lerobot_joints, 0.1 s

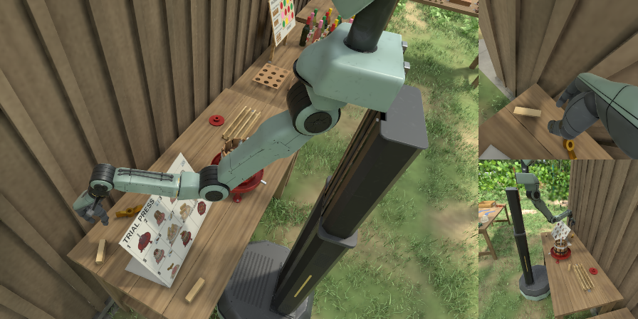R joints -22 31 71 -4 -77 19, 690 261 156, -21 5 -98, 98 8 -21, 21, tips 19 28 148, 20 85 150, 8 52 89, -13 48 80. Torso joints 785. Base. Camera 106 628 1158, 15 -64 -75, -94 -32 8
{"j1.pos": -22.2, "j2.pos": 30.9, "j3.pos": 71.2, "j4.pos": -4.4, "j5.pos": -77.1, "j6.pos": 19.2, "grip.pos": 19, "thumb_x.pos": 19.3, "thumb_y.pos": 28.0, "thumb_z.pos": 148.5, "index_x.pos": 19.8, "index_y.pos": 84.6, "index_z.pos": 150.2, "middle_x.pos": 7.5, "middle_y.pos": 52.4, "middle_z.pos": 89.5, "ring_x.pos": -13.4, "ring_y.pos": 48.2, "ring_z.pos": 79.5, "t1.pos": 784.5, "forward.pos": 0.0, "left.pos": 0.0, "turn_left.pos": 0.0}

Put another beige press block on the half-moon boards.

{"j1.pos": -22.7, "j2.pos": 32.0, "j3.pos": 65.5, "j4.pos": -0.8, "j5.pos": -71.9, "j6.pos": 11.3, "grip.pos": 19, "thumb_x.pos": 19.6, "thumb_y.pos": 28.0, "thumb_z.pos": 148.5, "index_x.pos": 19.6, "index_y.pos": 84.3, "index_z.pos": 149.4, "middle_x.pos": 7.4, "middle_y.pos": 52.5, "middle_z.pos": 89.0, "ring_x.pos": -13.4, "ring_y.pos": 48.1, "ring_z.pos": 79.5, "t1.pos": 784.5, "forward.pos": 0.0, "left.pos": 0.0, "turn_left.pos": 0.0}
